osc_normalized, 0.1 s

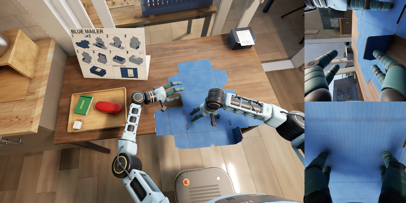R 479 7 15, 0 0 -100, 2 100 0, 112, tips 19 -66 131, 19 66 131, -19 66 131, -19 -66 131. L 605 134 98, 20 -95 -25, -5 24 -97, 74, tips 19 45 131, 19 -45 131, -19 -45 131, -19 45 131. Base. Camera 228 236 859, 41 5 -91, -11 -99 -10

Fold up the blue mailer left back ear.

[0.000, 0.000, 0.000, 0.000, 0.000, 0.000, -0.81, 0.000, 0.000, 0.000, 0.000, 0.000, 0.000, 0.000, 0.000, 0.000, 0.000, 0.000, 0.000, 0.000, 0.000, 0.000, 0.000, 0.000, 0.000, -0.33, 0.000, 0.000, 0.000, 0.000, 0.000, 0.000, 0.000, 0.000, 0.000, 0.000, 0.000, 0.000, 0.000, 0.000, 0.000]
